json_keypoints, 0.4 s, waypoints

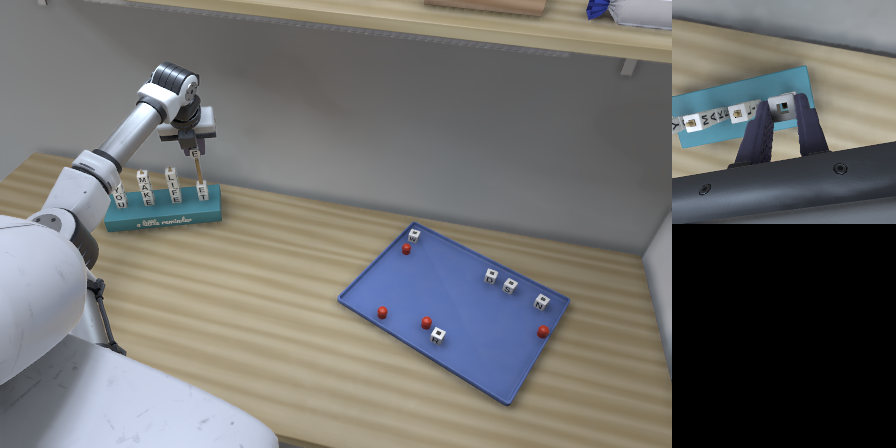R 890 345 182, 35 21 -91, 51 -86 0, 21. Base. Camera 91 -289 867, 69 26 -68, 36 -93 2
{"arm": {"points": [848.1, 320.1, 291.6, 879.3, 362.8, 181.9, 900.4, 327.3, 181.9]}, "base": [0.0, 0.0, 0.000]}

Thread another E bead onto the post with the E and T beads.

{"arm": {"points": [848.4, 320.4, 274.6, 885.0, 353.9, 164.9, 895.3, 336.7, 164.9]}}
